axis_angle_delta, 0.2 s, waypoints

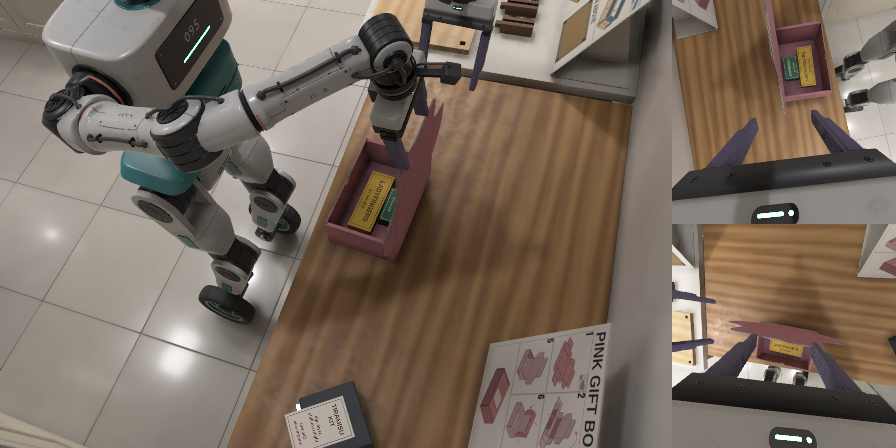R 591 -32 344, 10 19 -98, 2 -98 -19, 99. L 591 195 264, 0 -34 -94, -100 0 0, 99. Base. Camera 779 -613 1133, -27 41 -87, 92 39 -10

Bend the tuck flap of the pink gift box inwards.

right position: 0.0 0.1 0.0; rotation: -0.33 -0.92 -0.21 0.4
left position: 0.0 0.0 0.0; rotation: 0.10 -0.20 0.97 0.1
base: 0.0 0.0 0.0
